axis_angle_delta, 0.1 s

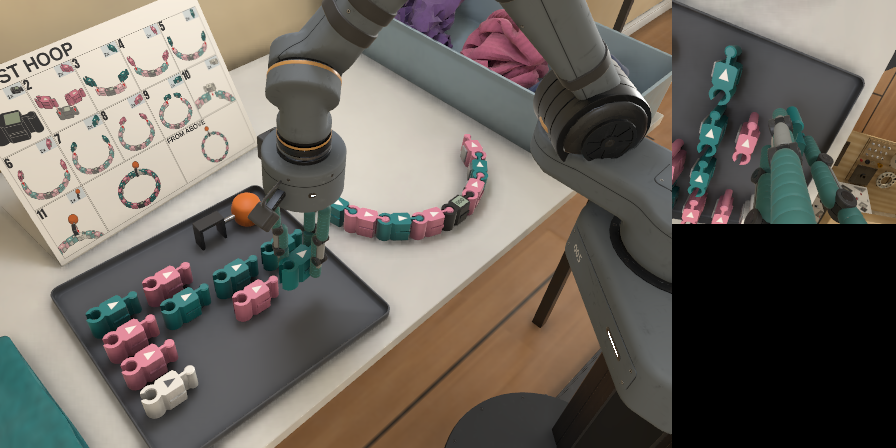R 502 -93 106, 2 0 -100, -98 -20 -1, 37. Base. Camera 493 463 766, -4 -68 -73, -100 3 3

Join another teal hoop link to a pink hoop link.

position: -3.6 -4.7 1.0; rotation: 0.00 0.05 1.00 9.5; gripper: 2.6
base: 0.0 0.0 0.0
